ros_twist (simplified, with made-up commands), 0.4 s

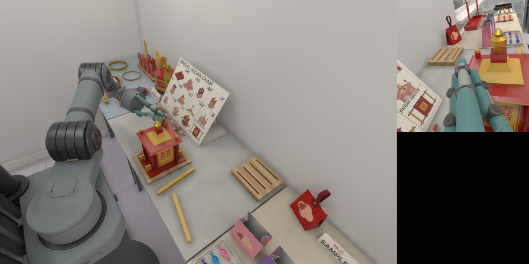R 452 267 946, 35 -93 -7, -79 -34 51, 17. Base. Camera 162 -339 1505, 45 56 -70, 80 -59 5

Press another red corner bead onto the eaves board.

twist: {linear: {x: -0.001, y: 0.000, z: -0.003}, angular: {x: 0.00, y: 0.00, z: 0.00}}
gripper: {position: 0.009}
cmd_vel: {linear: {x: 0.000, y: 0.000}, angular: {z: 0.000}}
